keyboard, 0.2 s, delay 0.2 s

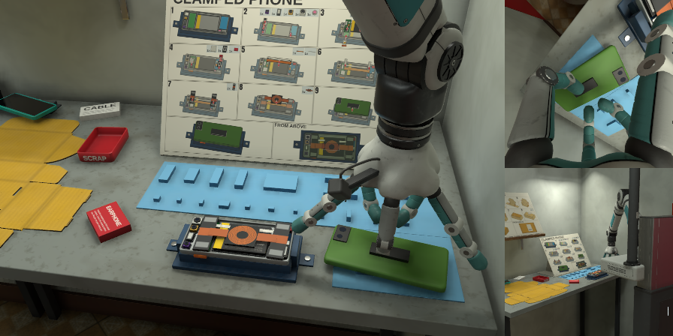R 162 432 464, -1 100 0, 32 0 95, 31, tips 0 -26 133, 112 -36 130, 13 18 132, -13 18 132, -111 -36 131. Base. Camera 485, -2 57 82, 100 4 0

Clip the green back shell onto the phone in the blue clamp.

> f1 x1
